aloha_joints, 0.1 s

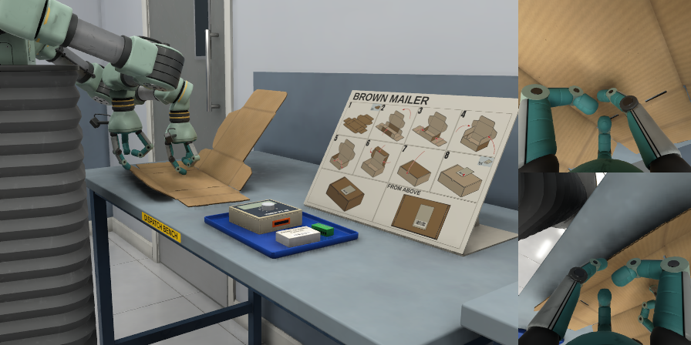R joints 70 -9 -100 98 98 -103 113, 316 150 857, 4 4 -100, 87 49 6, 12, tips 0 -4 149, 17 10 109, -17 10 108. L joints 49 37 -65 97 93 -111 86, 477 208 813, 3 0 -100, -100 5 -3, 12, tips 0 -4 143, 16 -9 108, -16 -10 108. Torso joints 424. Base. Camera 188 -1342 1125, 32 93 -20, 95 -32 0
[0.853, 0.642, -1.127, 1.696, 1.624, -1.934, 1.496, 0.08, 0.000, -0.004, 0.143, 0.016, -0.009, 0.108, -0.016, -0.010, 0.108, 1.214, -0.161, -1.743, 1.709, 1.716, -1.803, 1.964, 0.09, 0.000, -0.004, 0.149, 0.017, 0.010, 0.109, -0.017, 0.010, 0.108, 0.424, 0.000, 0.000, 0.000]

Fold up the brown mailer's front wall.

[0.827, 0.630, -1.134, 1.657, 1.612, -1.917, 1.461, 0.23, 0.000, 0.036, 0.157, 0.016, -0.009, 0.108, -0.016, -0.010, 0.108, 1.262, -0.158, -1.709, 1.681, 1.758, -1.818, 1.929, 0.14, 0.000, 0.016, 0.135, 0.017, 0.010, 0.109, -0.017, 0.009, 0.108, 0.424, 0.000, 0.000, 0.000]
